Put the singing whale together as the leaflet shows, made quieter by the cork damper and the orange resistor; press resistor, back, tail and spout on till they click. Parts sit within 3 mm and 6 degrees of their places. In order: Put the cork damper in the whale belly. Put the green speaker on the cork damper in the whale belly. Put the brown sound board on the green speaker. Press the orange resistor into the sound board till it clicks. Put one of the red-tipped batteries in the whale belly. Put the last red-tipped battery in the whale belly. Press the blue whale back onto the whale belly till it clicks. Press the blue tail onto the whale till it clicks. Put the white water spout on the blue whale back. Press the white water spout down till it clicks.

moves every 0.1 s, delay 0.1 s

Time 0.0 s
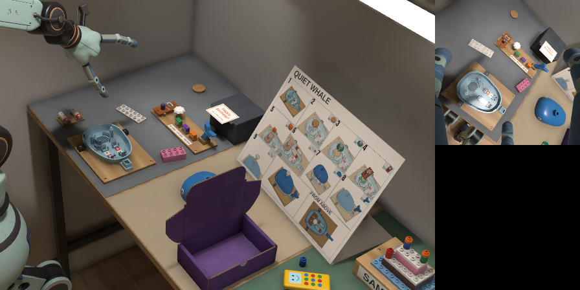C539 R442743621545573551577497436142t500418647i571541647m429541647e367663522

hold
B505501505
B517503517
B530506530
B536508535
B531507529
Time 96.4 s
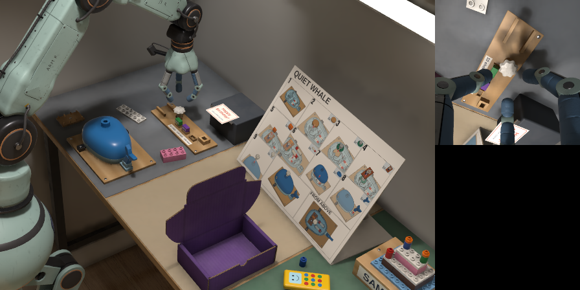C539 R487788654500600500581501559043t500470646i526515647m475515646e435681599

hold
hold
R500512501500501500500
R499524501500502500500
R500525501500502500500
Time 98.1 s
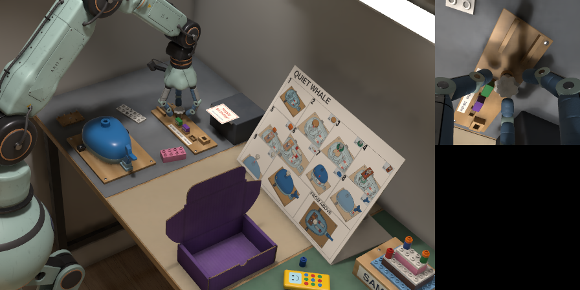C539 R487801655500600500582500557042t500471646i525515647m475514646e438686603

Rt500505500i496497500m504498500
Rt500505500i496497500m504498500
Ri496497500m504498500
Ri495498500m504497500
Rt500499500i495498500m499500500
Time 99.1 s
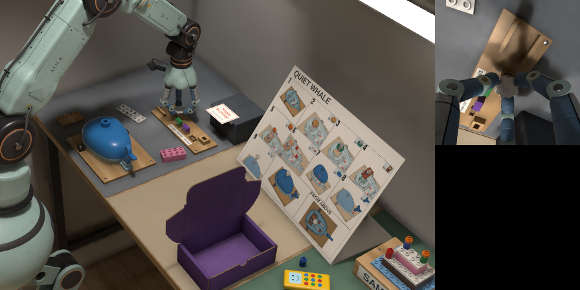C539 R487800655500600500582500557025t500479646i517509646m482511646e438686603

R499478499
R497469498
R490461493
R481457487
R470463480t500516493i482490489m519488489
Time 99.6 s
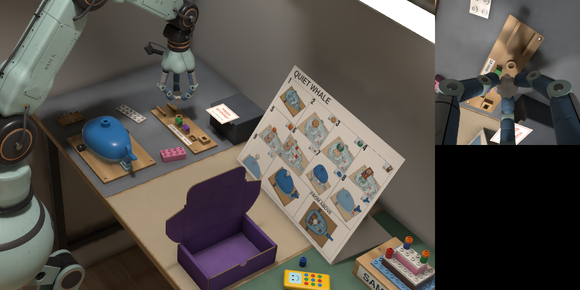C539 R484784653500600500582499557025t500479646i517509646m482511646e433679598

R462474474t500518491i480488487m522486487
R458485471t500520490i477487485m524485485
R456493470t500521489i476486484m525484483
R454497469m525484484
R454500469
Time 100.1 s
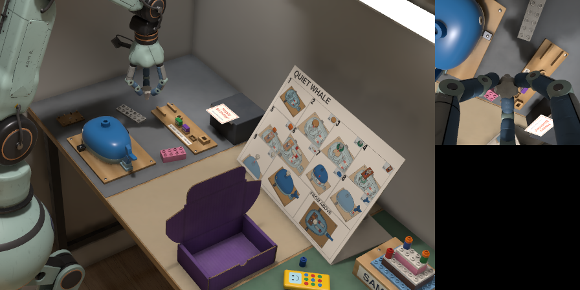C539 R463773637501600501582499557024t500480646i516509646m482511646e416665581

R455501469
R457502471
R466506477
R477510484
R489508493t500518491i479488487m522485486
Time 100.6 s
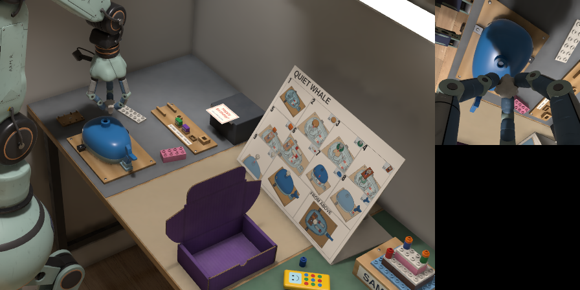C539 R442775621501600501582499557024t500480646i516509646m482511646e402659564

Rt500514494i484491491m518488490
R500500500
hold
R500501500
R499506502
R498510503500501501500
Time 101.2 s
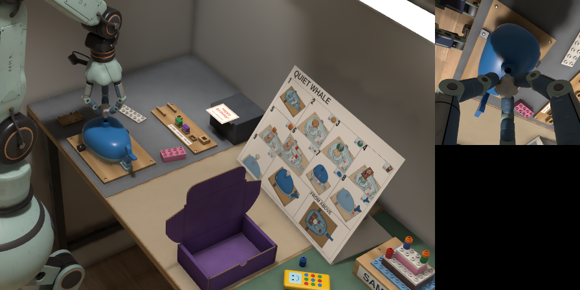C539 R440776620500600500582500557025t500479646i517509646m482511646e401659563

R499510502
R500509501
R500507500
R500504500t500516492i482490490m519487489
R500502500t500515493i484491491m517488490
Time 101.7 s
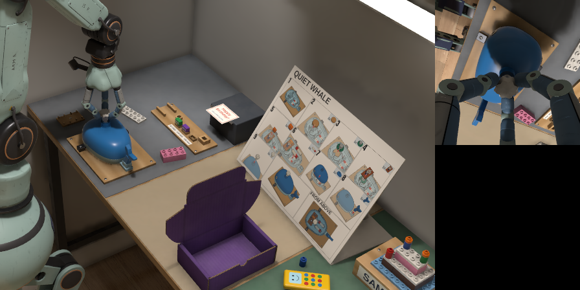C539 R439781621499600500583501556025t500479646i517509646m482511646e403660567

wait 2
Rt500511495i488493493m513490493
Rt500504498i496497498m505497498
Rt500499500i501500500m499500500
Rt500497500i503502500m497502500
Rt500496500i504502500m496502500
hold
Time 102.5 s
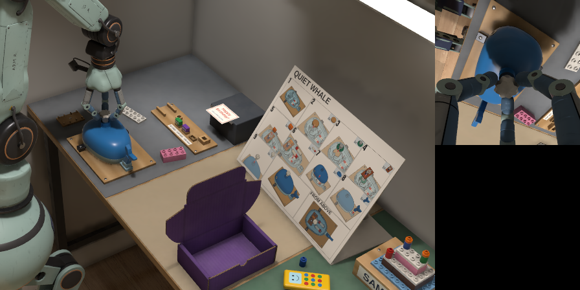C539 R439782621499600500583501556030t500477646i519510646m479512646e404660567

Ri503502500m499501500
Rt500499500i502502500m499500500
Rt500499500i502502500
R500499500m499500500
R500498500
R500495500
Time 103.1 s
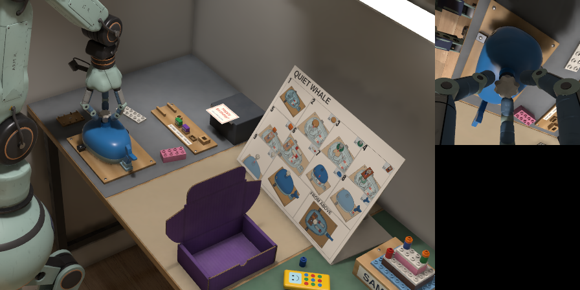C539 R439782621499600500583501556037t500473646i523513646m477513646e404660567

R500493500
R500492500
R500492500
R500494500
hold
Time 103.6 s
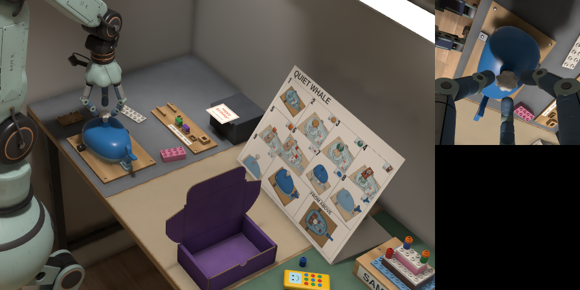C539 R439778621499600500583501556038t500473646i523513646m477513646e402659564

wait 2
Rt500504500i497498500m504498500
hold
Rt500504500i497498500
Rt500504500i497498500m504498500
Rt500504500i497498500m504498500
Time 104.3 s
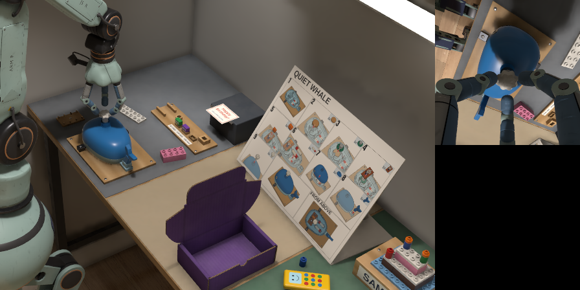C539 R439777621499600500583501556031t500477646i521512646m480511646e402659564

Rt500504500i496498500m504498500
Rt500504500m504498500
Rt500504500i496498500m504498500
Rt500504500i496498500m504498500
Rt500504500m504498500
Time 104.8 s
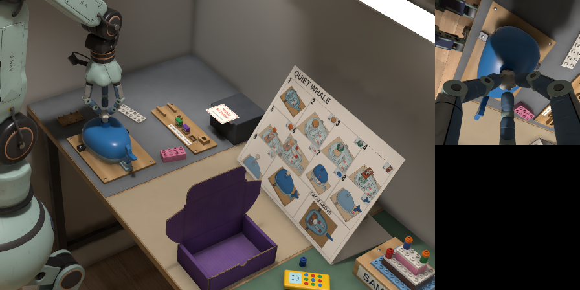C539 R439777621499600500583501556019t500483646i516509646m485509646e402659564

Rt500504500i496498500m504498500
Rt500504500i496498500m504497500
Rt500504500i496498500m504497500
Rt500504500i496498500m504497500
Rt500504500i496498500m504498500
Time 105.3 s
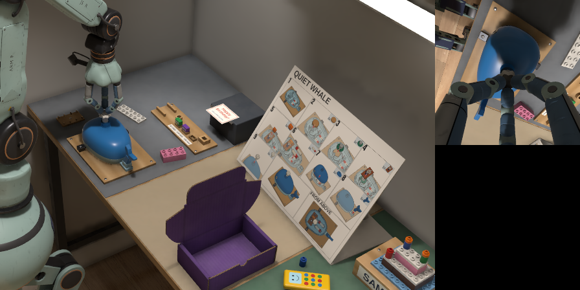C539 R439777621499600500583501556007t500489646i511507646m490505647e402659564

Rt500504500i496497500m505498500
Rt500504500i496497500m504498500
Rt500504500i496497500
R500502500t500504498i495497497m506496496
R500504499t500506497i494496496m507495496
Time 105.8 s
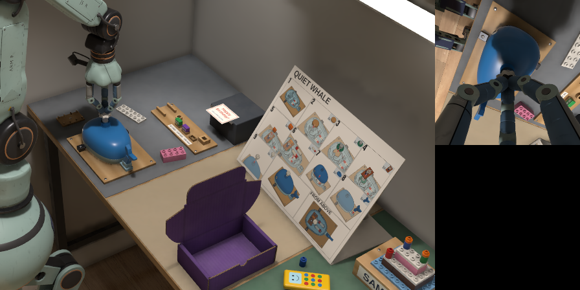C539 R439777621499600500583501556000t500493648i507504648m493504648e402659564

R500506499i494496496
R500508500m507496497
R499510500500500500500
R499512500t500520488i477487483m523486483
R499514500t500532476i463479463m537478463
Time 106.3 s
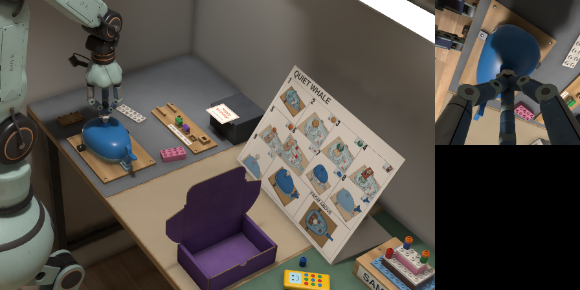C539 R440778621500600500583500556000t500493647i507504647m495503647e402659564

R499517501t500539466i458476448m543475447
R498517501m542475448
Rt500537468i459476450m542475449
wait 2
R499512501t500532473i462478457m538477457
R499507501t500511489i482489482m518488482
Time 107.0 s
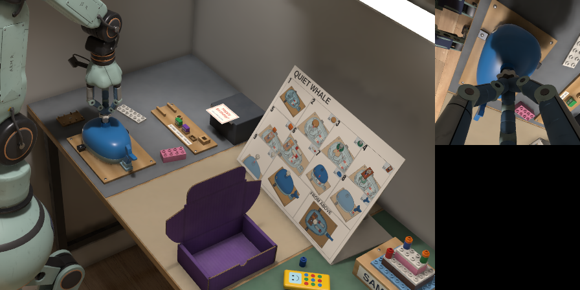C539 R440778620500600500583500556000t500495645i505503646m496504645e402659565

R498498501t500484500i510506499m489505499
R498487500t500475501i521513501m478512501
R497470497
R495461494t500486502
R490472488m493504501
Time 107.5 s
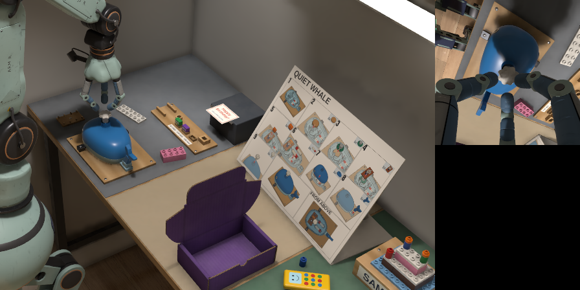C539 R439772620500600500583500556032t500474646i520512646m480511645e399659560

R487487484i503501500
R490496489
hold
hold
hold
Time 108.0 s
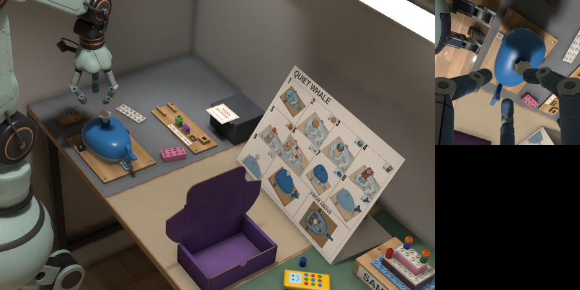C539 R435764615500600500583500556045t500469647i527515646m474515646e392659550

hold
hold
hold
hold
hold
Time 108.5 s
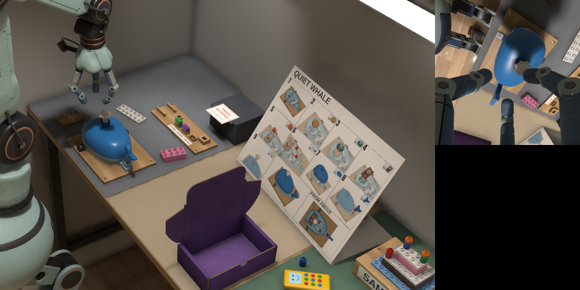C539 R435764615500600500583500556046t500469647i527515646m473515646e392659551

hold
hold
hold
hold
hold
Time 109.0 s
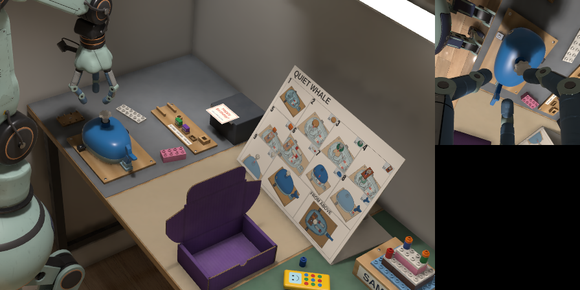C539 R435764615500600500583500556046t500469647i527515646m473515646e392659551

done
